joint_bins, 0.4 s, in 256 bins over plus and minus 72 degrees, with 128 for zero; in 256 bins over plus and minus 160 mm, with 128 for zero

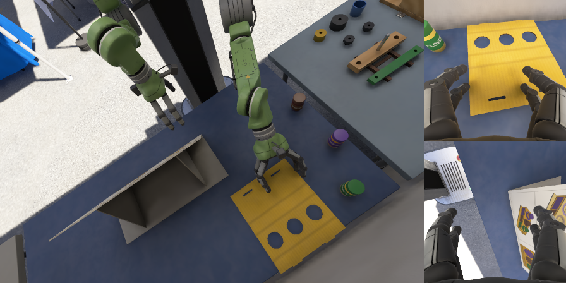R joints 5 -63 86 99 115 158 120, 331 -203 156, 9 6 -99, 98 -21 7, 126, tips 18 -74 147, 18 74 147, -18 74 147, -18 -74 147. L joints -26 7 42 41 -3 -54 128, 693 -36 39, 72 -11 -68, -15 -99 0, 93, tips 18 54 146, 18 -55 147, -18 -55 146, -18 57 149. Torso joints 651. Base. Camera 755 -153 655, -43 0 -90, 49 84 -23

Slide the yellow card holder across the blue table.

128 128 128 128 128 128 128 255 128 128 128 128 128 128 128 128 128 128 128 128 116 140 121 120 112 115 166 198 128 129 128 128 128 128 128 128 128 128 127 128 128 128 128 128
